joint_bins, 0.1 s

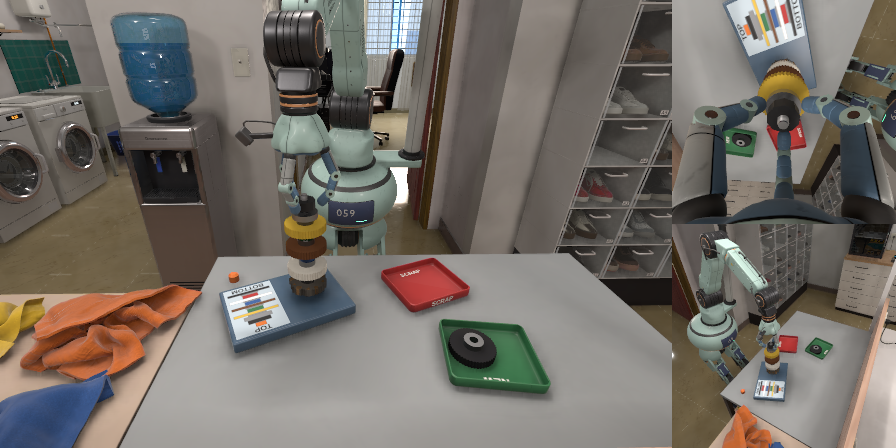R joints 13 18 94 2 60 -171, 476 -111 233, 0 0 -100, -92 39 0, 46, tips 0 -31 147, 27 16 146, -27 16 146. Torso joints 262. Base. Camera 1043 -61 480, -89 1 -46, 1 100 0

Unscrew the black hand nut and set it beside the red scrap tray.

128 128 128 128 128 142 85 128 128 128 128 128 128 128 128 128 128 128 128 128
